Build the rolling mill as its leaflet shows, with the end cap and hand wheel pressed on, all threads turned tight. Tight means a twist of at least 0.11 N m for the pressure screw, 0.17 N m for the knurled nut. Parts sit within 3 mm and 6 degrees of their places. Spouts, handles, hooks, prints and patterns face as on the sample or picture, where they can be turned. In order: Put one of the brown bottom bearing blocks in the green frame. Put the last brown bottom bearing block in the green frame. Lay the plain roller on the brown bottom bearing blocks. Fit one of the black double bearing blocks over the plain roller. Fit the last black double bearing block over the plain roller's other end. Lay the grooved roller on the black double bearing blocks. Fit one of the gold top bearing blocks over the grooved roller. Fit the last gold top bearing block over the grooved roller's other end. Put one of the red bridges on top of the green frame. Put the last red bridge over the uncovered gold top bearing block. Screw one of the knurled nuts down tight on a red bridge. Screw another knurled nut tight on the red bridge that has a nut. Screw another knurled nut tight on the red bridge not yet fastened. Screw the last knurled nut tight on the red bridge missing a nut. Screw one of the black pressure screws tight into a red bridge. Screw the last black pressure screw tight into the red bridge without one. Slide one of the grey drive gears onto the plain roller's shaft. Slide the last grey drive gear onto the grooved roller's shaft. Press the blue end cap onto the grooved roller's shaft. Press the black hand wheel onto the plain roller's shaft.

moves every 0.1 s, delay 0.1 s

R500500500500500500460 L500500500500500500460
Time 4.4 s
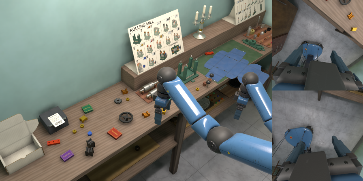C542 R638775516500600500546500589094e666742445 L528733468500600500545500589094e573697407

R499496501501500501460 L500499500501501500460
R496491502503500502460 L500497500502502501460
R492482505506500504500 L500494499504505502500
R488472509509499506470 L499490499507508503500
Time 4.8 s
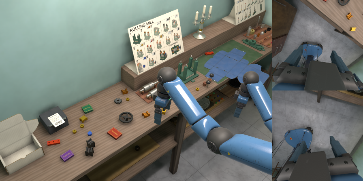C542 R637773517498600503546498589072e666742445 L528732468499600502547499588090e573698406

R484463512512499508500 L498487499509511504467
R481457514513499509500 L498485499509513505500
R480453515514499510500 L499484499509514505500
R480452516515499511500 L498483499508515505500
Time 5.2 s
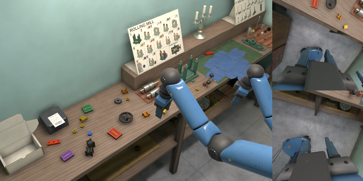C542 R629755523485596522545487588050e665742447 L527726468494599516563491577049e574703403

R479451516514499511500 L498483499508516506500
R479451515513499510500 L499482499508516506500
R480451515513499510500 L499482498507515506500
R480451515513499510500 L498482498506515506500
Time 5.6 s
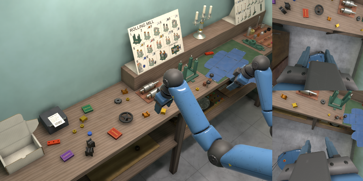C542 R620733529470586541547476585050e662741454 L526718467491595530580489559049e574707399

R480451514512499509500 L499481498506515507500
R479450514512499509500 L499481498506515507500
R480450514511499509500 L499481498505516507500
R480451514510499508500 L499481498505516507500
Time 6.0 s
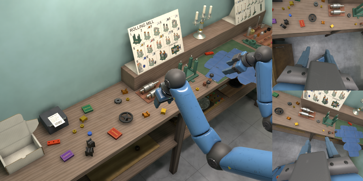C542 R611711536458572556550467580050e656738465 L526710467489591541593494537049e573708397

R480451514509499508500 L499481498506515508500
R481450513508499508500 L499481498506515508500
R481450512507499507500 L499480497505515508500
R481451512506499506500 L499480497505515509500
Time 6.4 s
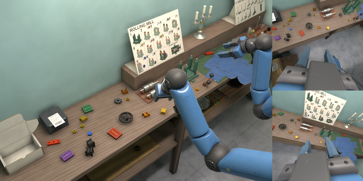C542 R602689542449559563553463576050e647731478 L525701466490585551599504514049e571708395

R481451513505500505500 L499480497505515509500
R481451513505500504500 L499480497504514509500
R481451512505499505500 L499480497504514510500
R482452512505499505500 L500480497505515510500
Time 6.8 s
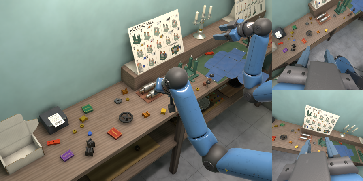C542 R594667548445550567555461574050e636718492 L525692464490580559598518492049e568706394

R484454511505500505500 L500479497505515510500
R485459509505500505500 L499479497504514510500
R488468507505500504500 L499478497504514510500
R493479505504500503500 L499478496505514510500
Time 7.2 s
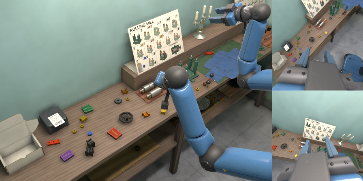C542 R586648552441541570557460571050e628704501 L524683463492574566590534472049e565704393

R496488503503500502500 L500478496505514510500
L500478497504514510500
L500477496504513511500
L500477496505513511500
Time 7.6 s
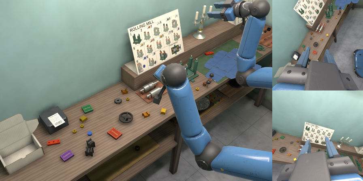C542 R585644554441537571558459570050e626701502 L524673462496569573575550457049e561700392

L500477496506513511500
L499478496506512511500
L499480497506511511500
L500483498505509511500
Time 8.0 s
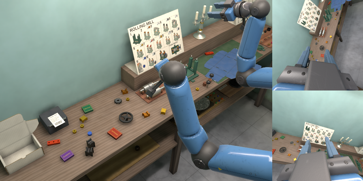C542 R585644554441537571558459570050e626701502 L524663460499562579556566449049e557697390

L500487498504506509500
L500491499503504505500
L500495499502502503500
L500498500501501501500
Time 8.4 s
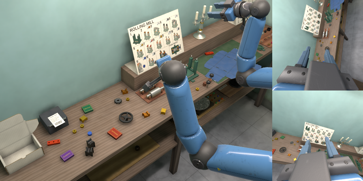C542 R585644554441537571558459570050e626701502 L523658459499557582543574449049e555695389

hold
hold
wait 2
B502500499
B505500497
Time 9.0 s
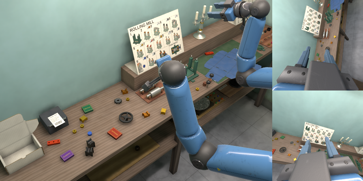C542 R585644554441537571558459570050e626701502 L523658459500557582543575449049e555695389

L500500500 B507499496
B509499495
B511499494
B514500493
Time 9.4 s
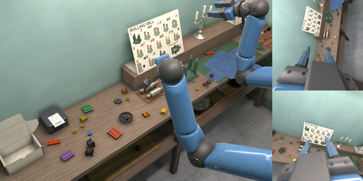C542 R585644556441537572559459569050e625701504 L522658462500557582542575449049e552695392

B515499492
B517499490
B519499489
B521499489
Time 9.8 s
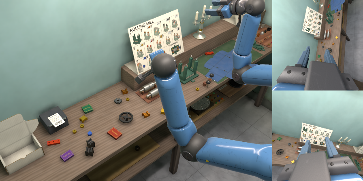C542 R583644561443537574561459568050e622701508 L518658469503557582541575447049e547695398

B522498488
B524498486
B526498485
B527498485
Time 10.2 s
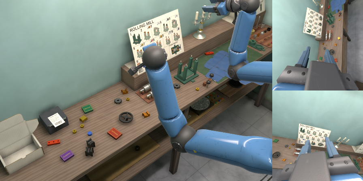C542 R582644569446537576564459565050e619701515 L513658480506557582539575446049e539695408

B528498485
B529498484
B530498483
B530498483
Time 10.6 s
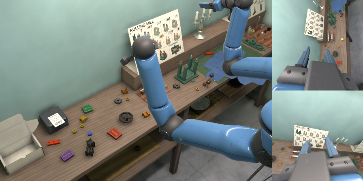C542 R580644580450537578567459562050e614701524 L508658494510557582536575444049e530695420

B531497483
B532497482
B533497482
B533498482
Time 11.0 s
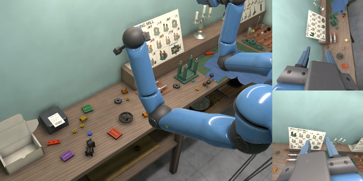C542 R579644591454537581570459558050e610701533 L502658509514557581533575442049e520695435

B533498482
B532498482
B532497482
L501499499 B532497482
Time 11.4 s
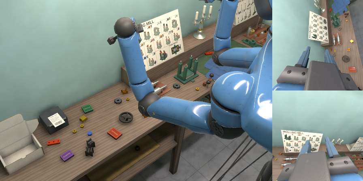C542 R578644603459537583573459554050e606701544 L497658526519557580530575440049e511695451

B532498482
B531498483
B530498483
B529498484
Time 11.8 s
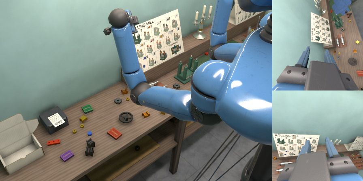C542 R579644615464537585576459550050e603701554 L493658543523557579526575439049e503695466

B528498485
B526498485
B525498486
B524498487
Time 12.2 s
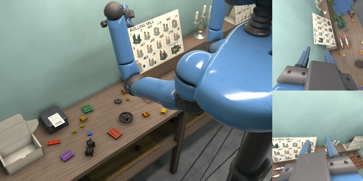C542 R579644626468537587578459546050e601701564 L490658557527557578523575438049e496695481

B522498488
B520499488
B519499489
B517499490
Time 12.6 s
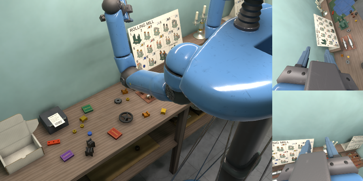C542 R580644634471537588580459543050e600701571 L489658569530557577521575437049e492695492

B515499492
B513499493
B511499494
B509499495
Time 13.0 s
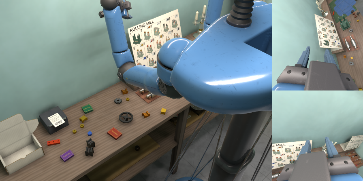C542 R581644640474537589581459541050e599701576 L488658577532557576519575436049e489695500

B507500496
B504500498
hold
hold
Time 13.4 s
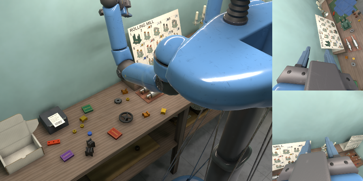C542 R582644643475537589582459540050e598701579 L487658581533557575518575436049e487695504

hold
hold
hold
hold
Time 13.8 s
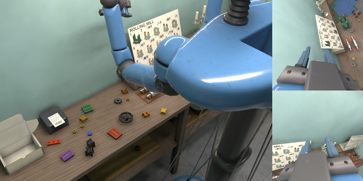C542 R582644642475537589582459540050e598701578 L488658580533557576518575436049e487695504

hold
hold
hold
hold
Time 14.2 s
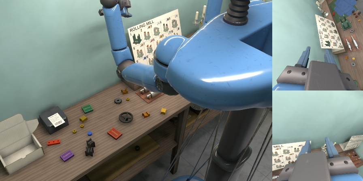C542 R582644642475537589582459540050e598701579 L487658581533557575518575436049e487695504

R501501499 L500501499
R500504500e500504500 L500504500e500504500
R500508500e500508501 L500508500e500508500
R500511500e500512501 L500511500e500512501
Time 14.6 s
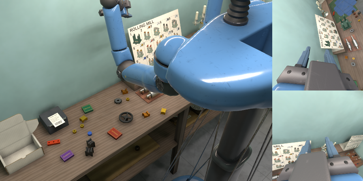C542 R582645642475537589582459540050e599702578 L487659581533557576518575436049e487696504

R500515500e500515501 L500515500e500515500
R500519500e500519500 L500519500e500519500
R500522500e500522499 L500522500e501522499
R500525500e500525497 L500525500e501524498
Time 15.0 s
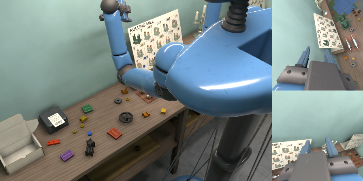C542 R582652642475537589582459540050e599709578 L487666581533557575518575436049e488703504

R500524499e500524498 L501523499e501523499
R500521499e500522499 L501521499e500522500
R500519500e500520500 L500520500e500520500
R500519500e500520500 L500520500e500520500
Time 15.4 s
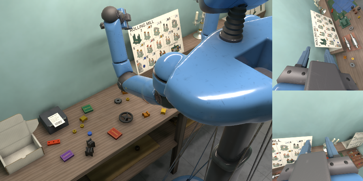C542 R582663642475537589582459540050e599720577 L488677581533557576518575436049e488713503

R500519499e500519501 L500519500e500519500
R500519499e500520500 L500519500e500520500
R500518500e500519501 L500519499e500519500
R500520500e500520500 L500520499e500520500
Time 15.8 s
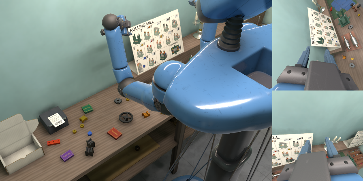C542 R582671642475537589582459540050e599729577 L487686581533557576518575436049e488722503

R501520500e500520500 L500519500e500520500
R501520500e500520500 L500520500e500520500
R500519499e500520500 L500520500e500520500
R500519499e500519500 L500519500e500519500
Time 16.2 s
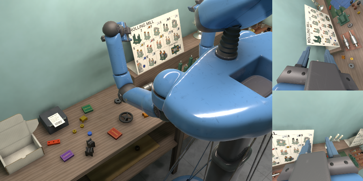C542 R582681642475537589582459540050e599738577 L487695581533557576518575436049e488731503

R500518500e500518500 L500518499e500519500
R500518500e500518501 L501518499e500519500
R500519499e500520500 L501519500e500520500
R500519499e500520500 L500519500e500519500
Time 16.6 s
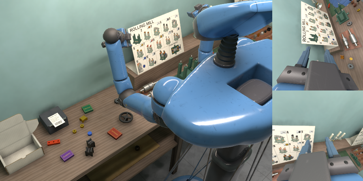C542 R582689642475537589582459540050e599746577 L487703581533557576518575436049e488740503

R500518500e500519501 L500518500e500518500
R500519500e500519501 L500519499e500519500
R500520500e500520500 L500519499e500520500
R500519500e500520500 L500519500e500520500
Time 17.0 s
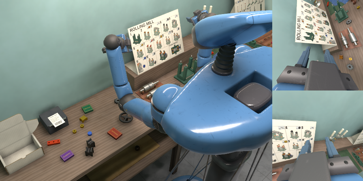C542 R582698642475537589582459540050e599755578 L488712581533557576518575436049e488749503

R500520500e500520500 L500520500e500520500
R500520499e500521500 L500521500e500521500
R501519499e500520501 L500520500e500520500
R500520500e500520500 L500520500e500520500
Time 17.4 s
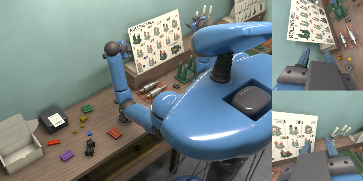C542 R582707642475537589582459540050e599764577 L487721581533557576518575436049e488758503

R500520500e500521500 L501520499e500520500
R500519500e500520501 L501519499e500520500
R500516499e500517502 L500516500e499517501
R500513499e500514504 L500513500e498514502
